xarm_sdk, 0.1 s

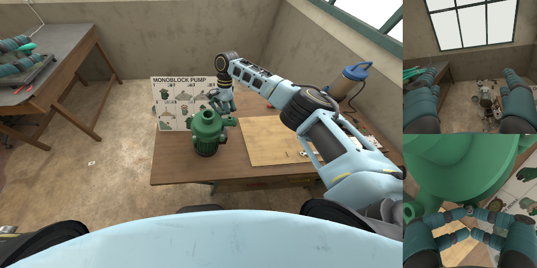R 530 -131 192, -30 1 -95, 80 55 -25, 9, tips 19 -13 110, 19 12 108, -19 8 108, -19 -8 108. L 477 426 527, 100 4 -7, 3 -99 -14, 112, tips 19 66 131, 19 -66 131, -19 -66 131, -19 66 131. Base. Camera 123 -4 674, 53 -4 -85, -8 -100 0
right.set_servo_cartesian([529.9, -130.6, 191.8, -165.5, -10.2, 121.8])
right.set_gripper_position(67)
right.move_thumb(18.6, -12.8, 110.0)
right.move_index(18.6, 12.2, 108.1)
right.move_middle(-18.6, 8.3, 108.0)
right.move_ring(-18.6, -8.1, 108.3)
left.set_servo_cartesian([477.4, 426.1, 527.1, -117.5, -81.0, -60.5])
left.set_gripper_position(850)
left.move_thumb(18.6, 66.1, 131.0)
left.move_index(18.6, -66.1, 131.0)
left.move_middle(-18.6, -66.1, 131.0)
left.move_ring(-18.6, 66.1, 131.0)
base.move(0.0, 0.0, 0.0)

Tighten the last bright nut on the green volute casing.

right.set_servo_cartesian([537.0, -122.0, 190.2, -173.1, -15.9, 154.6])
right.set_gripper_position(57)
right.move_thumb(18.6, -12.3, 109.0)
right.move_index(18.6, 11.4, 109.0)
right.move_middle(-18.6, 11.0, 108.1)
right.move_ring(-18.6, -11.8, 108.4)
left.set_servo_cartesian([477.3, 426.2, 527.1, -117.6, -81.0, -60.3])
left.move_index(18.6, -66.2, 131.0)
left.move_middle(-18.6, -66.2, 131.0)
